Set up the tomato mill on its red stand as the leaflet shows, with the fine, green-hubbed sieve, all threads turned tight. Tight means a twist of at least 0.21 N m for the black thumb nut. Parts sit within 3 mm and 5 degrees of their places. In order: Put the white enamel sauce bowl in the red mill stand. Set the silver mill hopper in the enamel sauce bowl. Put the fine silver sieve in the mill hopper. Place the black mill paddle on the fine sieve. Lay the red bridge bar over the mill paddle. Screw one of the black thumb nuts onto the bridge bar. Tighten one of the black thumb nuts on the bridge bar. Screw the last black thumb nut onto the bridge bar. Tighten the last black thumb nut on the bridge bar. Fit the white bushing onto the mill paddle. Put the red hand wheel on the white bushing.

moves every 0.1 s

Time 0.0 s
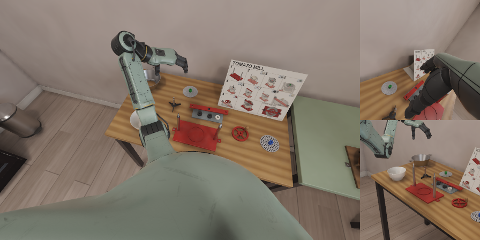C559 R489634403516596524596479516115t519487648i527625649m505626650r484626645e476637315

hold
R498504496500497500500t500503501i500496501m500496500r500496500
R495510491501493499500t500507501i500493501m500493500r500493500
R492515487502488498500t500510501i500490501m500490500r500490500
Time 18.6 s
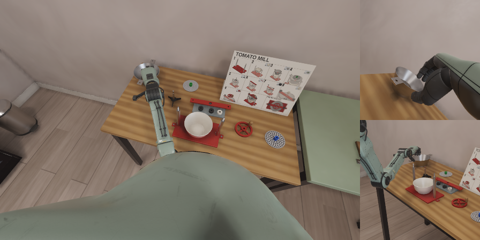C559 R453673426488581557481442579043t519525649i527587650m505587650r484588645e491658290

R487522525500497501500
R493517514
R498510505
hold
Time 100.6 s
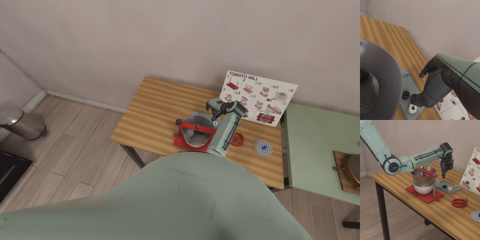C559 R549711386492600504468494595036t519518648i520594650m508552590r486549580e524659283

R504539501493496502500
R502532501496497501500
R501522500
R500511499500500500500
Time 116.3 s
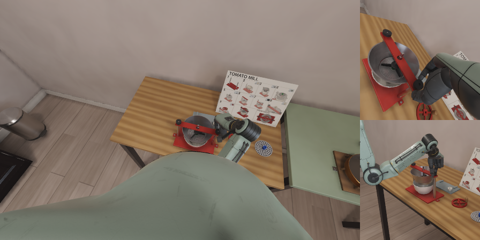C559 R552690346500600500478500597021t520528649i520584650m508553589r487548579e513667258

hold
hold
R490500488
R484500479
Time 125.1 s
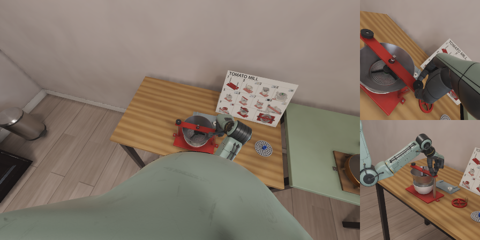C559 R552690347500600500513500599010t513535648i522577650m508553583r487548574e508668254

R501499499500534500500t510525492m500500496r500501497
R502499499500534499500t513524493m500500496r500501497
R502499499500529499500t516524493i501478492m500500496r500501497
R502499498501517499500t518524493m500500497r500501497
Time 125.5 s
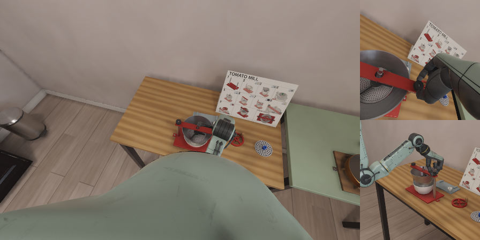C559 R552690347499600500554500584009t509536647i523576650m508553578r487550570e504668249

R502499498
Rt520525493m500501498r500501498
hold
R500500499500500500500t522526492r500502499
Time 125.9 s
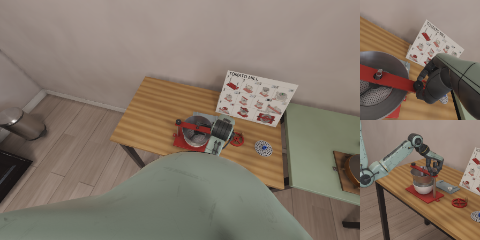C559 R552690347500600501555499584010t509535647i522576650m508553576r486551568e503668249

hold
hold
hold
R500500500500500500500t522526492i501479493
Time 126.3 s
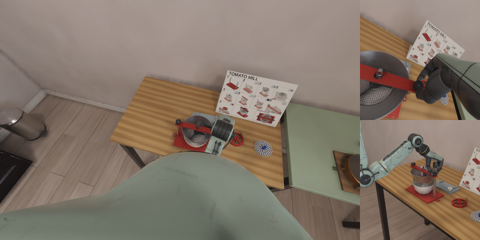C559 R552690347500600501553499585010t510535647i522576650m508553576r486552567e503668249

hold
hold
hold
hold
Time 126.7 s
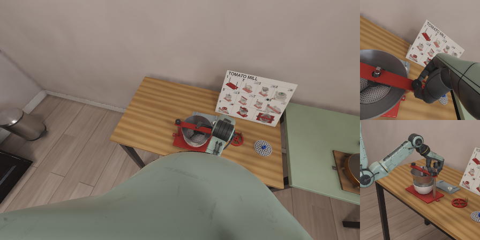C559 R552690347500600501553499585010t516535648i521576650m508553576r486552567e502669249

hold
R495500503
Rt510514497i501489497
Rt501501500i500499500
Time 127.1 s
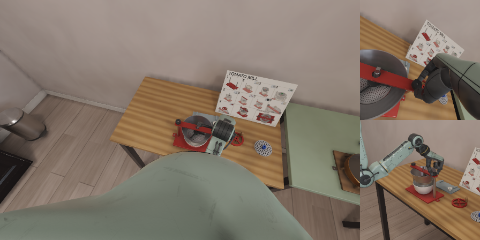C559 R552690347500600501553499585011t515535648i521576650m508553576r486552567e503668249

Rt500499500i500501500
hold
Rt503500500
Rt503500500i500500499
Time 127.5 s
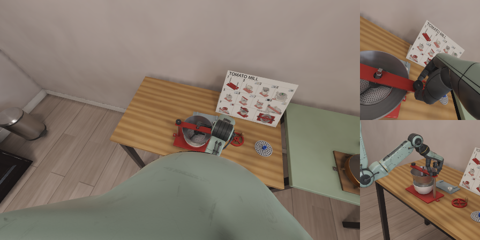C559 R552690347500600501554499584015t513532648i520579650m508553576r486552567e503668249

Rt504497500i500503500
Rt506492500i499509500m500499506r500498505
Rt507491500i499511500m500500507r500496508
R500500500t504494500i499506500m499501508r500497509
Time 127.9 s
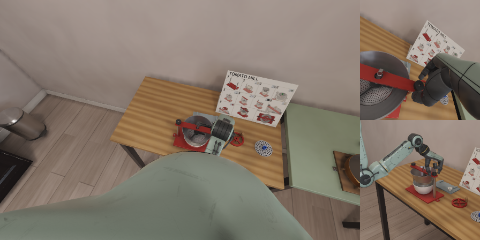C559 R552690347500600501554499584027t519524648i519588650m508553582r487549573e503668249

Rt501498500m499500507r500499507
Rt499501500m500499506
Rr500500503
Rm500500502
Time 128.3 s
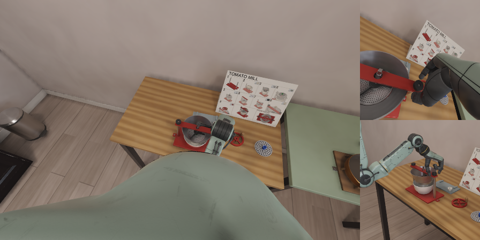C559 R552690347500600501554499584027t519524648i519589650m508552588r487549579e503668249

Ri500499500m500500501
hold
hold
R500488499499502500500t500496500i500504500
R501477500t500495500i500505500
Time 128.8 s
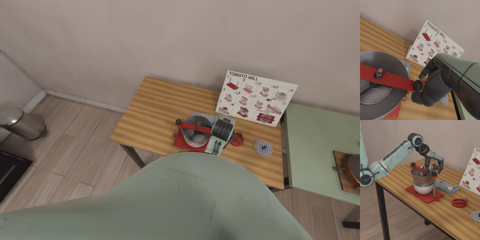C559 R552688347500600501555499584028t519524648i519589650m508552589r487549580e504668250

R502476505500499499500
R504480510501495499500
R505488517503491499500
R506496523505488498500
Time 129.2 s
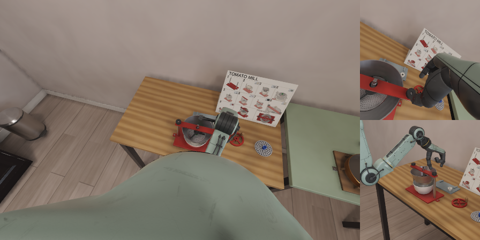C559 R554680351501600503549497587034t519519648i519593650m508552589r487549580e507668256

R506501525506485497500
R507504526506484497500
R507507528506484497500
R508509529506484497500
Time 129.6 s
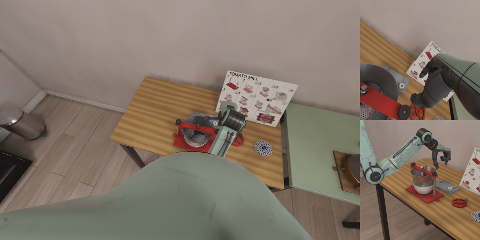C559 R557681363504599512526488596034t519519648i519593650m508552589r487549580e511667261

R507514528505484497500
R507519525504484497500
R506524522503483497500
R505528519502483497500
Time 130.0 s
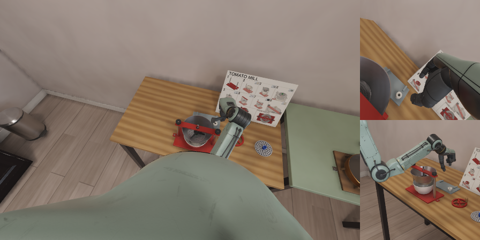C559 R560689375505598518500482598034t519519648i519593650m508552589r487549580e516665267

R504527514501483498500
R503524510500483499500
R502524507498483500500
R503524506497483500500
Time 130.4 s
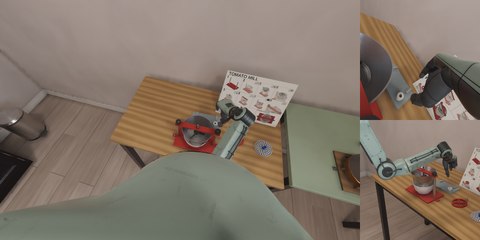C559 R561701380502598517474484595034t519519648i519593650m508552589r487549580e523662274

R503526506497483500500
R502529506496484501500
R501531504496485502500
R501532503497487502500
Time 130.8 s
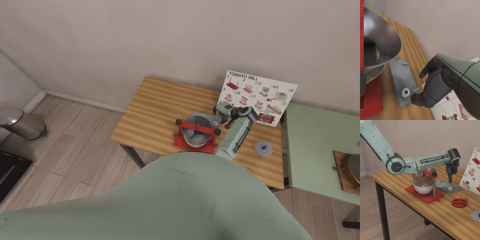C559 R562714382496599512451488586034t519519648i519593650m508552589r487549580e531657284

R501529502497490501500
R501524501499493500500
R500515500500496500500
R500506499
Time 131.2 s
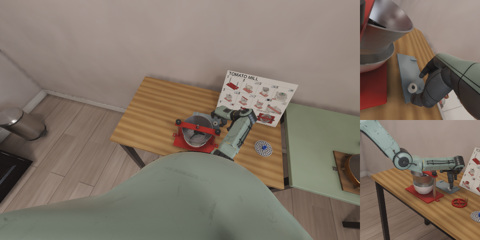C559 R562725383494599509441489580034t519519648i519593650m508552589r487549580e536652290

hold
hold
R499501500t500501500
R499508500t500505500i500496500
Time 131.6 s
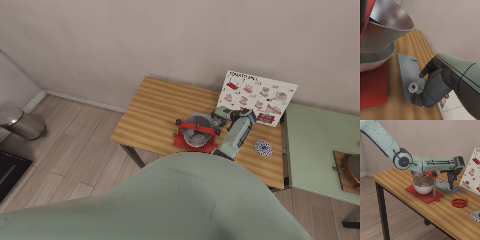C559 R562725383494599509441489580034t519519648i519593650m508552589r487549580e536652290

R499514500t500506500i500495500
R500515500i500495500
R500513500t500503500i500495500
R500508500t500503500i500495500
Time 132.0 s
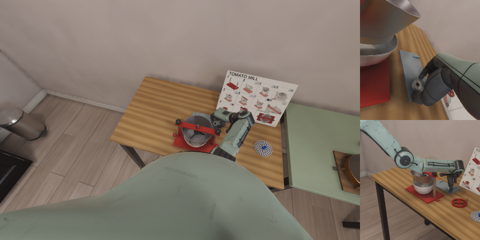C559 R562731383494599509441489580026t519525648i519588650m508552589r487549580e537650292

Ri500495500
Rt500503500i500495500
Rt500503500i500495500
Rt500503500i500495500
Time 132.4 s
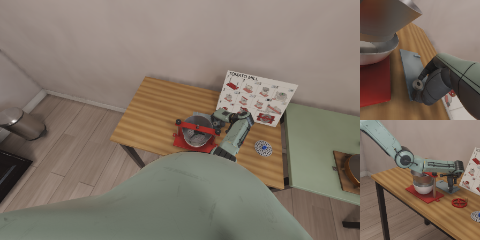C559 R562732383494599509441489580020t519528648i520582650m508552589r487549580e538650292

Rt500503500i501495500
Rt500503500i501495500
Rt500503500i501495500
Rt500504500i500495500
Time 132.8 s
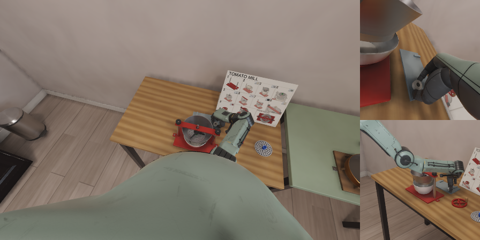C559 R562732383494599509441489580014t520531648i521577650m508552589r487549580e538650292

R500499500t500502500i500497499
R500492500t501507499i501493498m500500498r500500498
R500484500t501512497i502489496m500500496r500500496
R500476500499500500500i502489497
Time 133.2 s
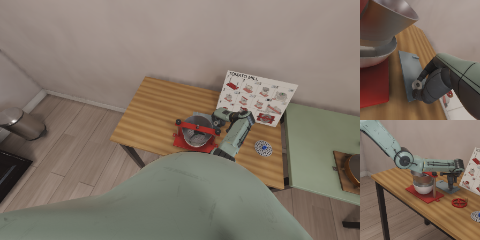C559 R562728383494599509441489580013t520532649i521575650m508552587r487549578e537651291

R499471499t501514497i502488497m500500496r500500496
R499468500499500499500t501513497m500500496r500500497
R500468500m500500496r500500497
R500474501m500500496r500501497
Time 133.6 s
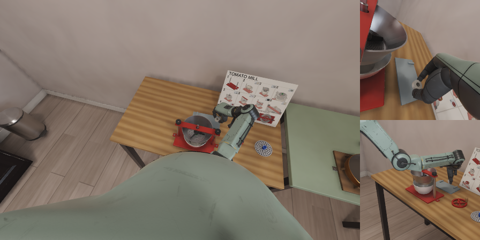C559 R562714383495600508441491580012t520533648i521575650m508552582r487549573e535653289

R500482501
R500491500m500500496r500501497
R500497500
Rm500501497r500501497
